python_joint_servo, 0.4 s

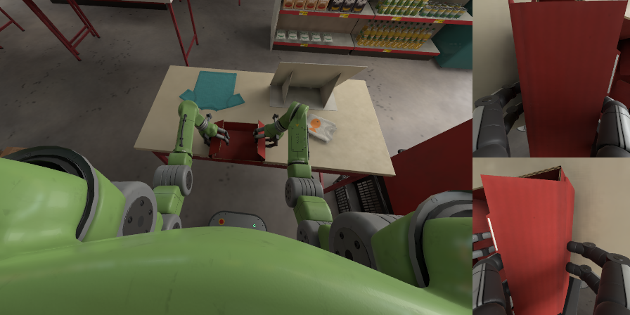R joints -2 2 41 58 163 124 -129, 526 -72 56, -2 43 -90, 4 -90 -43, 42, tips 18 -28 132, 18 30 136, -18 30 136, -18 -19 128. L joints 8 -8 62 37 64 -115 122, 515 143 34, 0 -45 -89, 0 -89 45, 74, tips 19 44 147, 18 -45 146, -18 -46 146, -18 45 147. Torso joints 744. Base. Camera 91 7 768, 42 5 -91, 11 -99 0
right.servo_j([-0.038, 0.030, 0.710, 1.017, 2.840, 2.168, -2.250])
right.gripper.move(0.042)
right.move_thumb(0.018, -0.028, 0.132)
right.move_index(0.018, 0.030, 0.136)
right.move_middle(-0.018, 0.030, 0.136)
right.move_ring(-0.018, -0.019, 0.128)
left.servo_j([0.133, -0.145, 1.076, 0.649, 1.125, -2.002, 2.122])
left.gripper.move(0.074)
left.move_thumb(0.019, 0.044, 0.147)
left.move_index(0.018, -0.045, 0.146)
left.move_middle(-0.018, -0.046, 0.146)
left.move_ring(-0.018, 0.045, 0.147)
torso.move(0.744)
base.move(0.000, 0.000, 0.000)

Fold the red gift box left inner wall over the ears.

right.servo_j([-0.064, 0.032, 0.713, 1.019, 2.815, 2.163, -2.226])
right.gripper.move(0.049)
right.move_thumb(0.018, -0.033, 0.131)
right.move_index(0.018, 0.033, 0.127)
right.move_middle(-0.018, 0.033, 0.127)
right.move_ring(-0.018, -0.036, 0.131)
left.servo_j([0.139, -0.134, 1.050, 0.639, 1.138, -1.986, 2.096])
left.gripper.move(0.075)
left.move_thumb(0.019, 0.045, 0.147)
left.move_index(0.018, -0.046, 0.147)
left.move_middle(-0.018, -0.053, 0.147)
